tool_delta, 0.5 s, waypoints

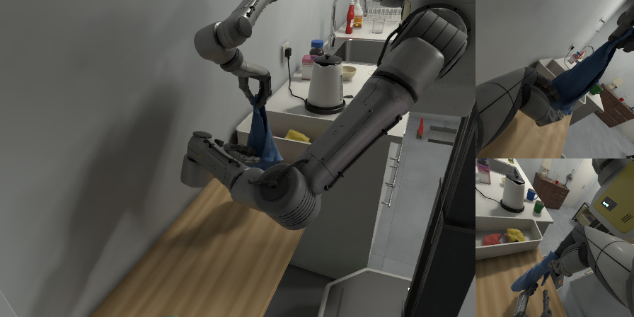R 21 441 996, -1 99 13, 95 -3 30, 0, tips 18 48 133, 18 63 136, 6 57 134, -11 55 131. L 13 610 959, 90 34 26, 30 -9 -95, 24, tips 15 -31 134, 25 -71 135, 7 -71 135, -11 -71 131. Camera 818, -3 54 84, 100 6 0

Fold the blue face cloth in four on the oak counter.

R500500500t503528485i503477491m500494497r500500500 L504505513500500500501t500500500i500500500m500500500r500500500
